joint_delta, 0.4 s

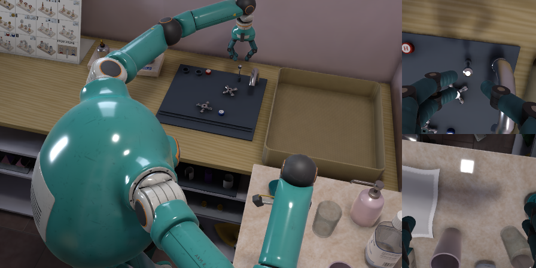R joints 10 95 41 127 -67 111 166, 303 -383 254, 0 1 -100, 50 87 0, 126, tips 0 -75 146, 12 74 147, -12 74 147. L joints 93 57 -50 46 -105 97 -30, 649 402 138, 3 3 -100, 80 -60 0, 27, tips 0 23 145, 12 -22 146, -12 -22 146. Torso joints 425. Base. Camera -128 -790 1187, 31 61 -73, 90 -44 1

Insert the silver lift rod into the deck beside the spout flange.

R500500500500500500500500t500500500i500500500m500500500 L489494497499495480505499t500499500i500500500m500500500 B500500500
